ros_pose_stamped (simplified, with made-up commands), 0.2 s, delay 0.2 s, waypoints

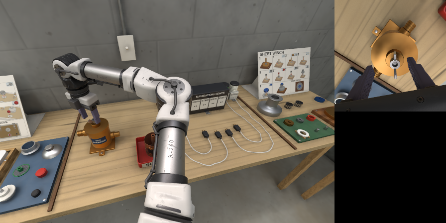R 789 136 158, 0 0 -100, -68 -74 0, 62. Base. Head -18 39. Camera 252 -26 571, 74 -23 -63, -30 -95 0
pose: {position: {x: 0.7889, y: 0.1356, z: 0.1580}, orientation: {x: -0.932, y: 0.363, z: 0.000, w: 0.002}}
gripper: {position: 0.0619}
base: {forward: 0.0000, left: 0.0000, turn_left: 0.000}
head: {pan: -0.308, tilt: 0.685}

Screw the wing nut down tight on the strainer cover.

pose: {position: {x: 0.7962, y: 0.1753, z: 0.1630}, orientation: {x: -0.948, y: 0.319, z: 0.000, w: 0.001}}
base: {forward: -0.0003, left: 0.0000, turn_left: 0.000}
